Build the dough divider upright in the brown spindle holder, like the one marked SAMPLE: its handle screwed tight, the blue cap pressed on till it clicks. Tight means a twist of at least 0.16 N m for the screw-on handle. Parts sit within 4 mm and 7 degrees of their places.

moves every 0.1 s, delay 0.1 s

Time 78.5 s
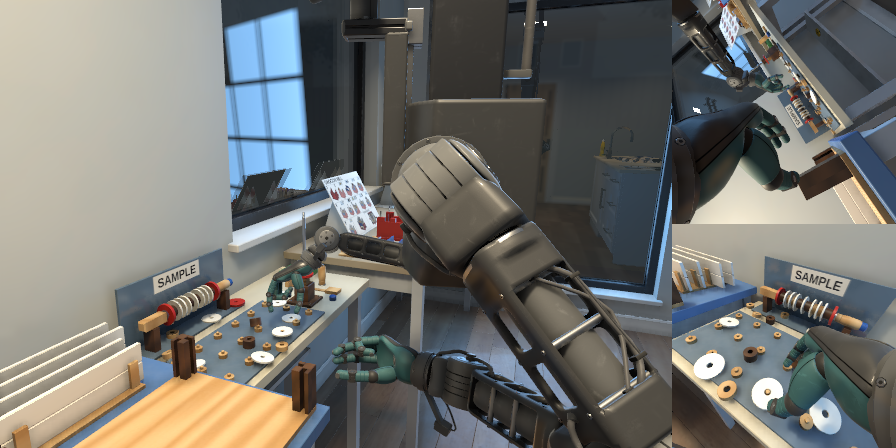C512 R466621536493591458401500517036t515512624i515582626m507544574r490541565e582587537 L504607438400503494506499400045t515483624i524423626m507423625r490460566e570573333

R498522488
R498520491
R499516496
R500511499
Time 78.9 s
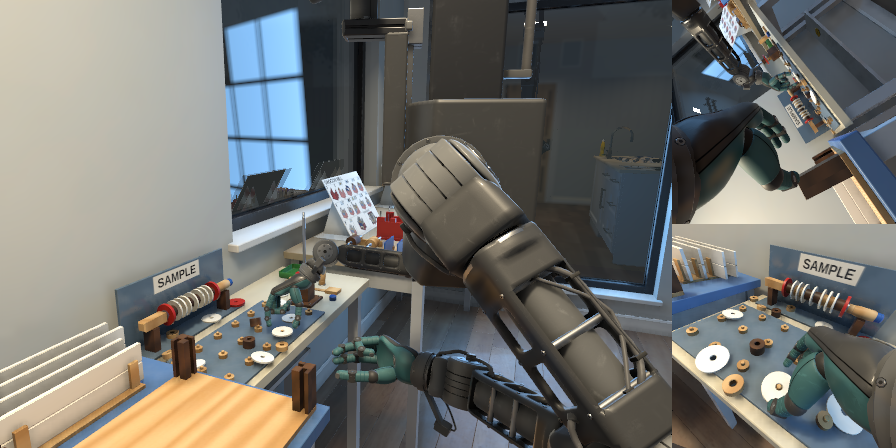C512 R465630531493591458401500517036t515512624i515582626m507544574r490541565e581589534 L504607438400503494506499400045t515483624i524423626m507423625r490460566e570573333

R501507500
hold
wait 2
Rt500505500i500495500
hold
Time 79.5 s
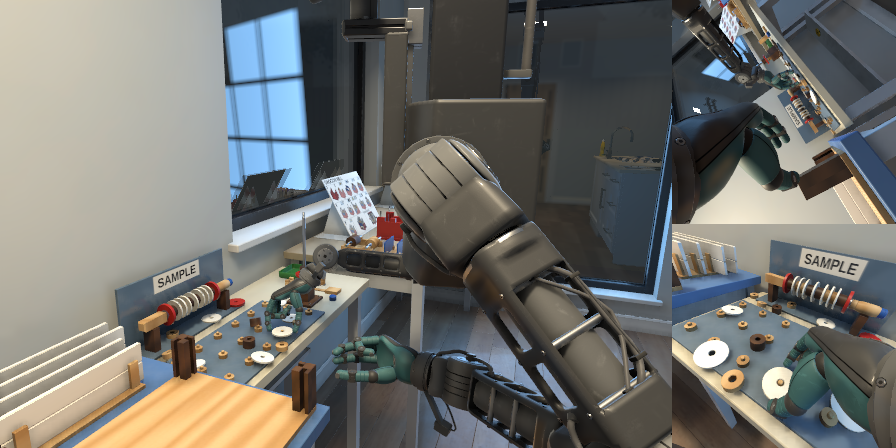C512 R465633531493591458401500517036t515512624i515582626m507544574r490541565e581589533 L504607438400503494506499400045t515483624i524423626m507423625r490460566e570573333

Ri500495500
Ri501496500
Rt500507499i501493499m500500498r500500499
Ri501492499m500500497r500500498
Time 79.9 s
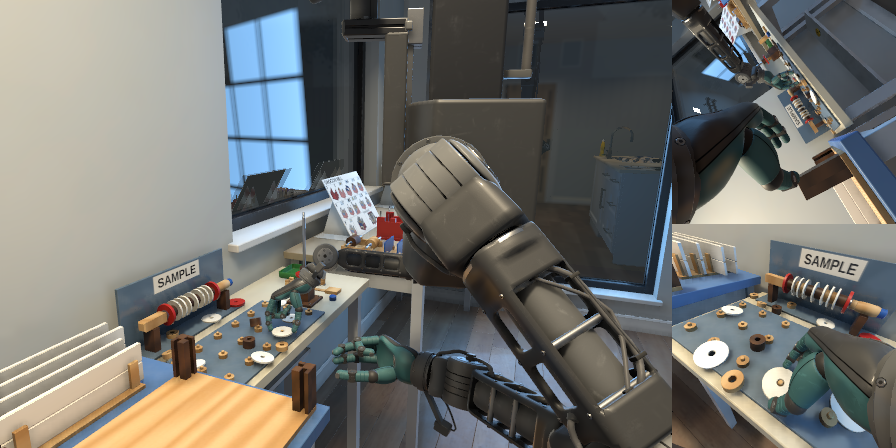C512 R465632531493591458401500517032t515514624i515579626m507544574r490541565e581589533 L504607438400503494506499400045t515483624i524423626m507423625r490460566e570573333

Rt500508499r500500497
Ri500493499m500500498
R500501500t500508499i500493499m500500498r500500498
Rt500508499i500493499
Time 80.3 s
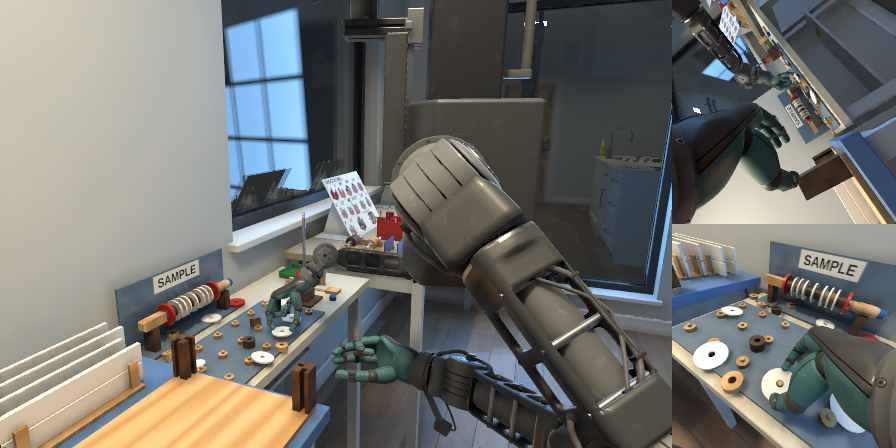C512 R465632531493591458401500517023t516520624i515573625m507544571r490541563e581589533 L504607438400503494506499400045t515483624i524423626m507423625r490460566e570573333

Rt500509499i501492499m500500498r500501498
Rt500510499i501491499m500500498
Rt500511498i501490498m500500498r500501498
Rt500512498i501488498m500500498
Rt500513497i501487497r500500498
Rt500514497i501486497m500501498
Rt500516497i501485497
Rt501517496i502484496m500501498r500501499
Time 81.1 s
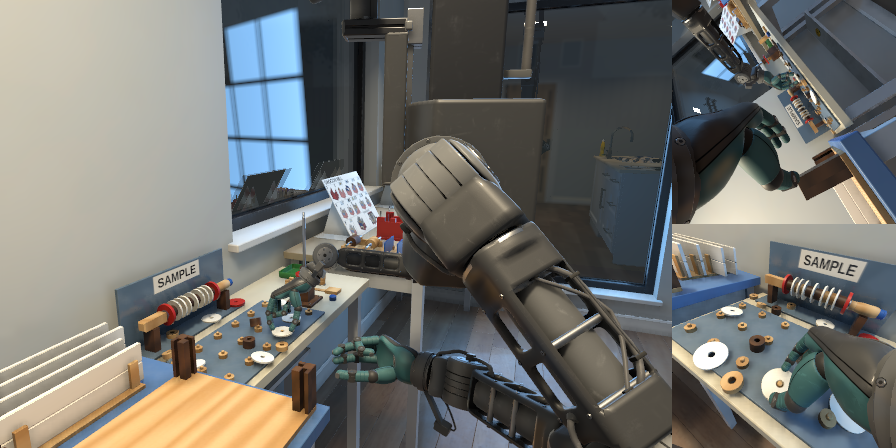C512 R465632531493591458401500517023t516520624i515572625m507544566r490542558e581589533 L504607438400503494506499400045t515483624i524423626m507423625r490460566e570573333

hold
R501498499t501519496i502482496r500501498
R500490499t501520495i502481495m500500499
R501477502t500517496i501484496m500500498
R502463506t500510498i501490498
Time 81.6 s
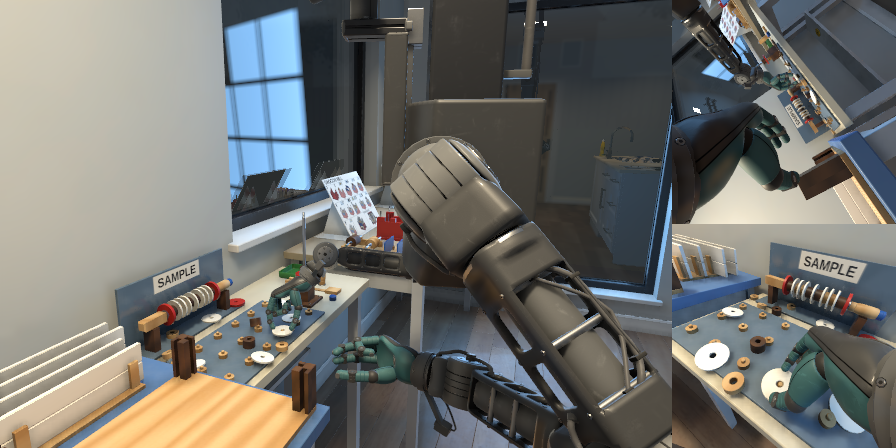C512 R465630531493591458401500517023t516521624i515573625m507545564r490543557e581589533 L504607438400503494506499400045t515483624i524423626m507423625r490460566e570573333

R507458515t500507499i501493499r500500499
R513461527500502500500
R517466537500503499500t500510498i501490498e510489511
R519469541500503499500t500512498i501488498
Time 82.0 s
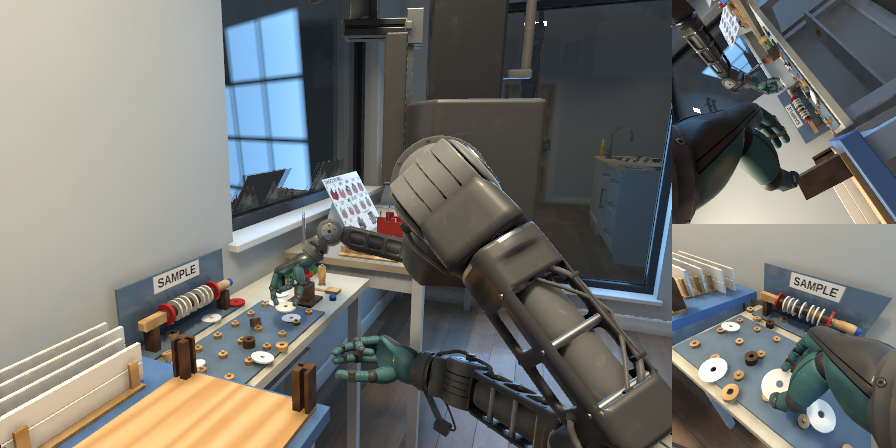C512 R468614538492591459402499518023t516520624i516572625m507545563r490543556e584585539 L504607438400503494506499400045t515483624i524423626m507423625r490460566e570573333

R518470541500503500500t500514497i501486497
R518471541500503500500t501517496i502484496
R519472542500504500500t501519496i502482495
R519471542500504500500t501520495i502481495
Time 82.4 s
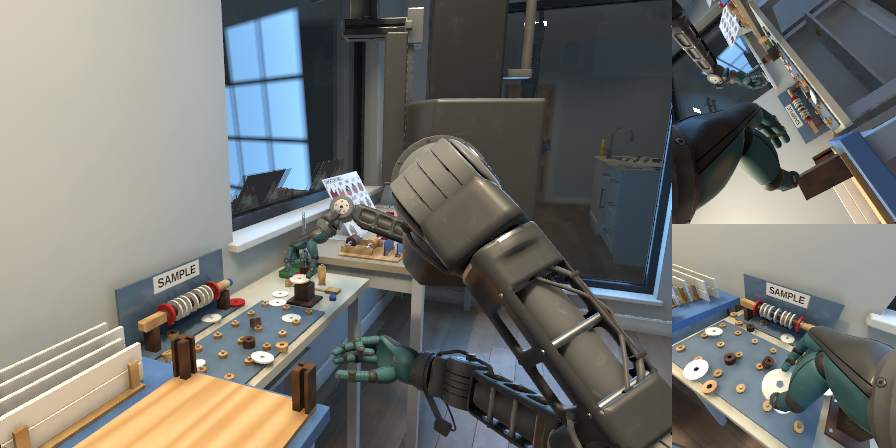C512 R477601555490591459403500523023t515521624i515572625m507545563r490543555e587580543 L504607438400503494506499400045t515483624i524423626m507423625r490460566e570573333

R519471542500503500500t502520495
R519471542500503500500
R518471542500503500500t502517496i502484496
R518471542500504499500t501514497i502486497
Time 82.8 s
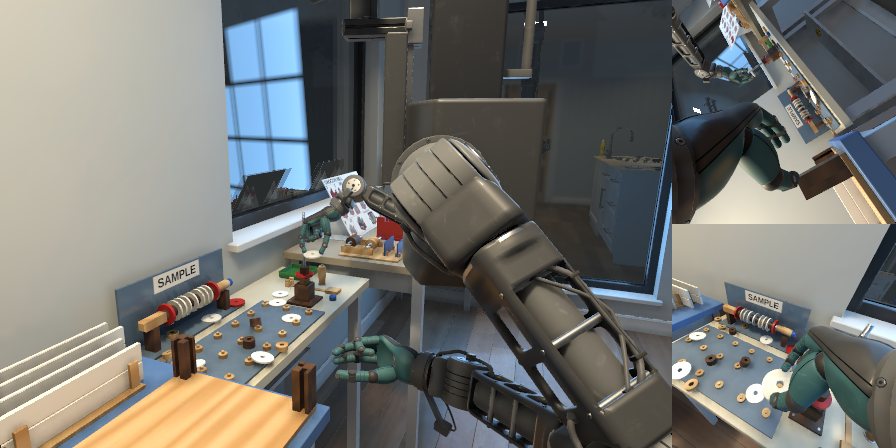C512 R486588573488591460404499528023t515520624i515572625m507545563r490543555e589576547 L504607438400503494506499400045t515483624i524423626m507423625r490460566e570573333

R516471542500504499500t500512498i501489498
R513471543500504500500t500508499i500493499
R507471544500504500500
R500471544500504500500
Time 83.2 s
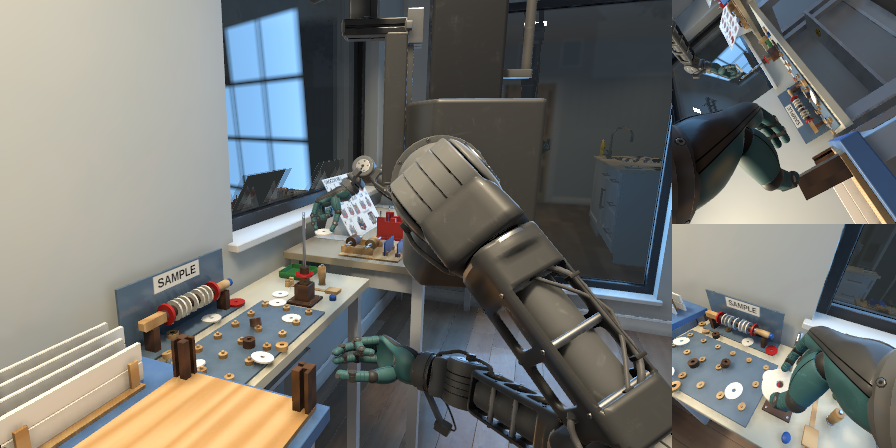C512 R493576591486591460406500533023t515521624i515572625m507545563r490543555e586571555 L504607438400503494506499400045t515483624i524423626m507423625r490460566e570573333

R486473539500504500500t501510498i501490498
R471478529501504500500t501512497i502488497
R467483513501503500500t501514497i502486497
R475487495500503500500t501516496i502484496
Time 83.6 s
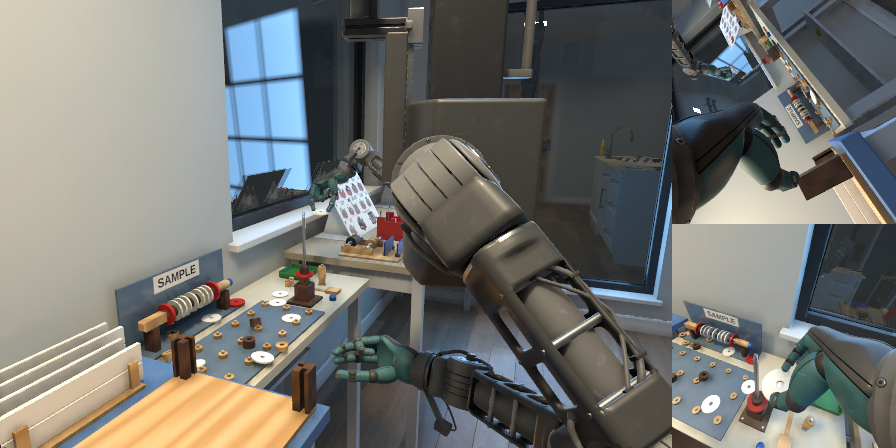C512 R488564608483590461408500539023t515521624i515572625m507545563r490543555e578562567 L504607438400503494506499400045t515483624i524423626m507423625r490460566e570573333

R487491488t501514497i501486497
R495497492t501508499i501493499
hold
hold
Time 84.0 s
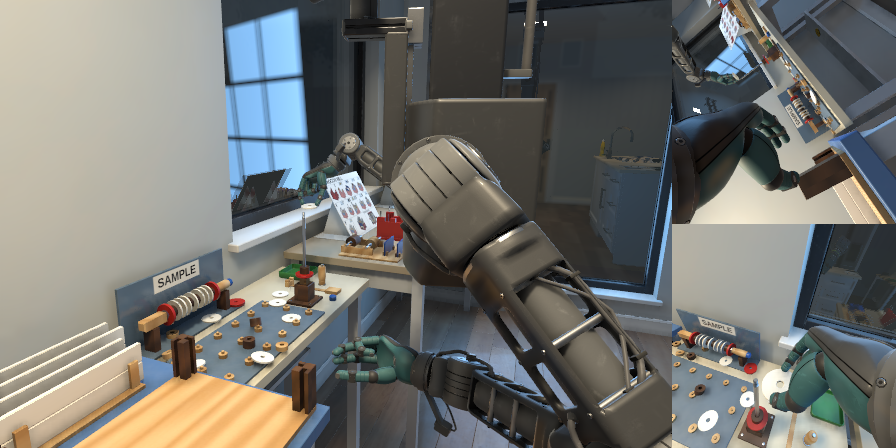C512 R481560606483590461409500541023t515521624i515572625m507545563r490543555e575560570 L504607438400503494506499400045t515483624i524423626m507423625r490460566e570573333

hold
R496500491498500501500e503500499
R492501482496500502500
R492502479495500502500
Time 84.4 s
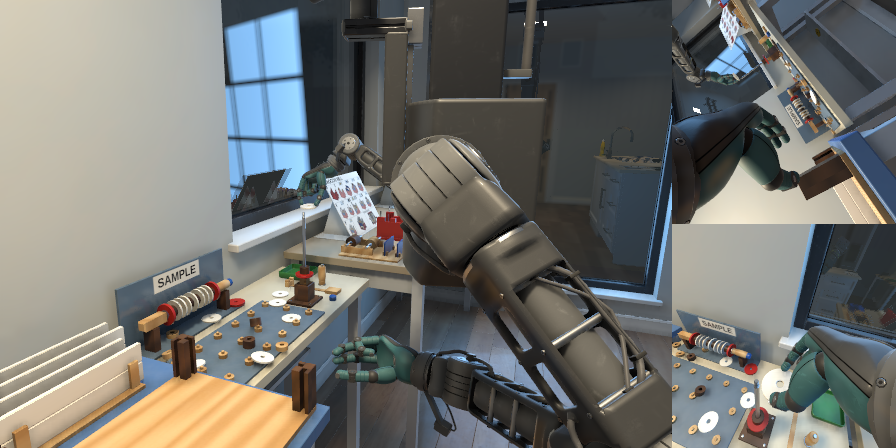C512 R480560605482590460409500541023t515521624i516573626m507545563r490543555e576560570 L504607438400503494506499400045t515483624i524423626m507423625r490460566e570573333

R493503482495500501500
R495506489497500501500
R498509496
R500513499
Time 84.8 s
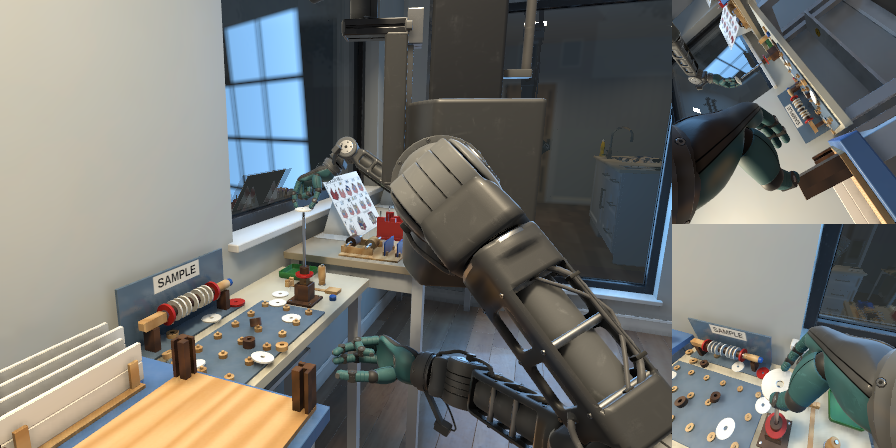C512 R477562597480587455409500541023t515521624i516573626m507545563r490543555e576562568 L504607438400503494506499400045t515483624i524423626m507423625r490460566e570573333

R500517500
R500526500
R500535500
R501542500
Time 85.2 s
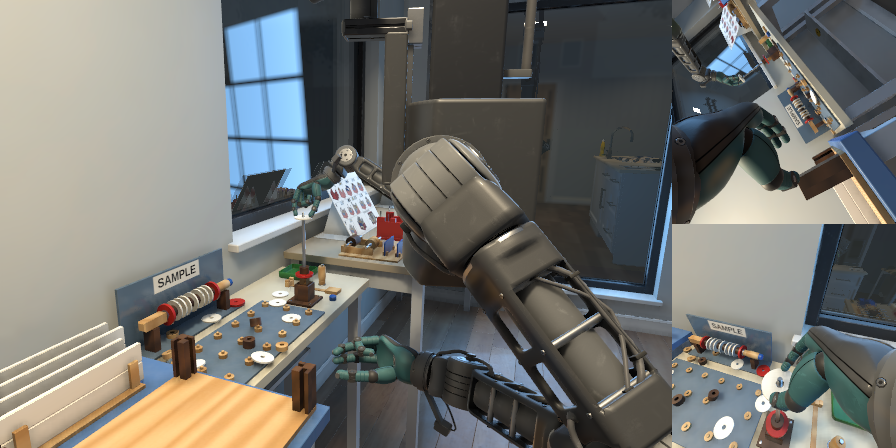C512 R477569597480587455409500541023t515521624i516573626m507545563r490543555e577565565 L504607438400503494506499400045t515483624i524423626m507423625r490460566e570573333

R500545501e506511489
R500546501
R500545501
R500543500
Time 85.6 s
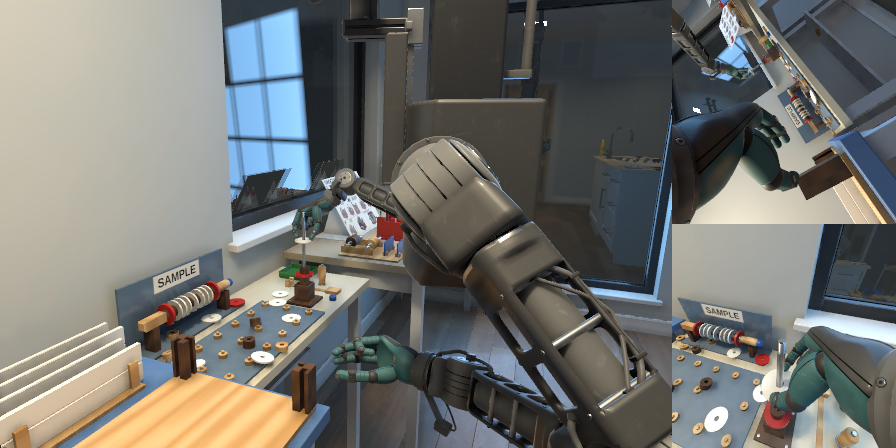C512 R477588597480587455409500541023t515521624i516573626m507545563r490543555e579570560 L504607438400503494506499400045t515483624i524423626m507423625r490460566e570573333

R500538500
R500527500
R500516500
R500507501
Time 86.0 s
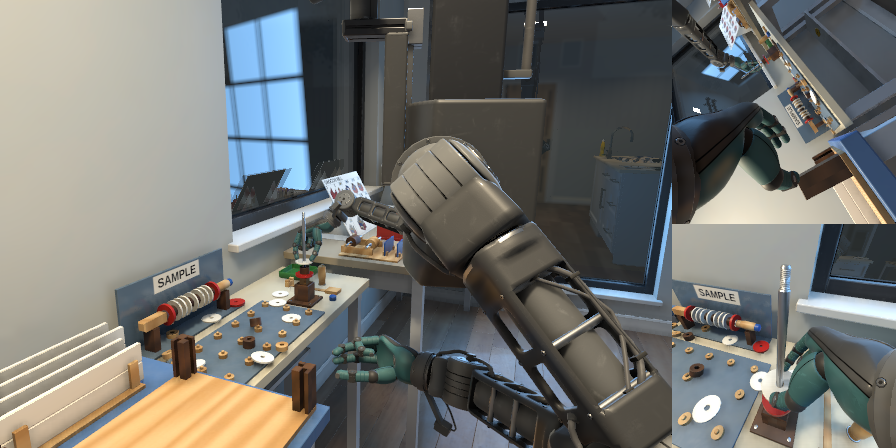C512 R477604597480587454409500541023t516521624i516573626m507545563r490543555e579575556 L504607438400503494506499400045t515483624i524423626m507423625r490460566e570573333

hold
hold
hold
R500500500
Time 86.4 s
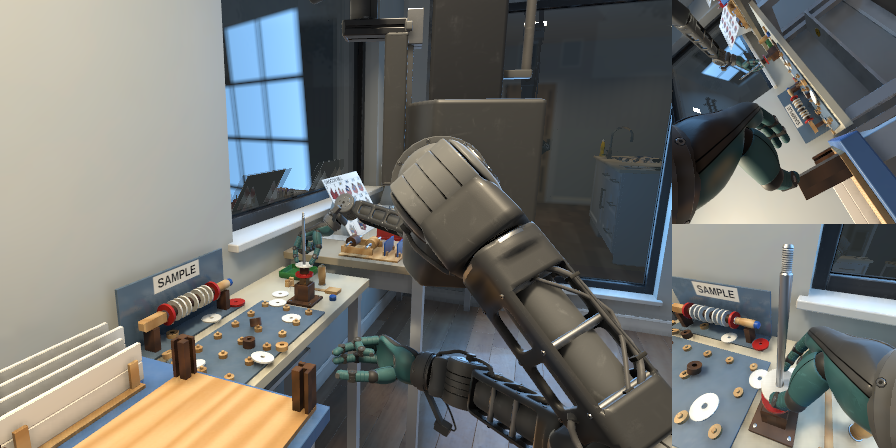C512 R477606597480587455409500541023t516521624i516573626m507545563r490543555e579575556 L504607438400503494506499400045t515483624i524423626m507423625r490460566e570573333

Rt500506499i500494499m500500501r500500501
Rt499501499i499499499m500499505r500499505
Rt499496500i499504500m500498508r500498508
Rt499494500i499506500m500500506r500500507
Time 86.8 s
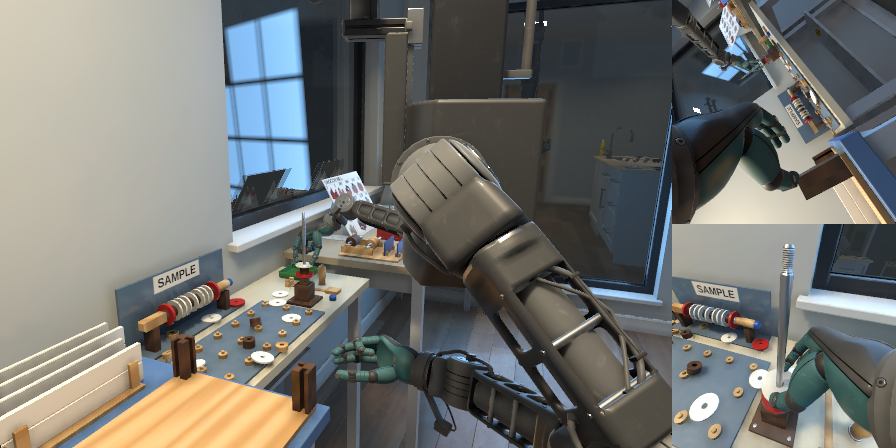C512 R477606597480587455409500541023t516520624i516573625m507544566r490542558e579575556 L504607438400503494506499400045t515483624i524423626m507423625r490460566e570573333

R502495504i500506500m499500506r500499505
R504488509t500497500i500503500m499500505r500499503
R512485514500498500500
R524488516500496500500
